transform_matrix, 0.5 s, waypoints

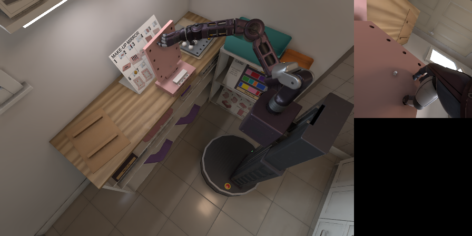R 719 -13 1116, 97 7 -24, -9 99 -5, 24, tips 13 17 104, 14 69 105, 5 38 53, -9 36 47, -18 35 43. Base. Camera 94 520 1817, 31 -30 -90, -74 -67 -4
matrix: -0.233 -0.088 0.969 0.719 -0.067 0.995 0.074 -0.013 -0.970 -0.047 -0.238 1.116; gripper: 0.024; thumb: 0.013 0.017 0.104; index: 0.014 0.069 0.105; middle: 0.005 0.038 0.053; ring: -0.009 0.036 0.047; little: -0.018 0.035 0.043
base: 0.000 0.000 0.000

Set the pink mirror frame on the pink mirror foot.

matrix: -0.237 -0.086 0.968 0.700 -0.018 0.996 0.085 -0.022 -0.971 0.003 -0.238 1.114; gripper: 0.010; thumb: 0.016 0.056 0.086; index: 0.019 0.021 0.083; ring: -0.009 0.035 0.047; little: -0.018 0.034 0.044
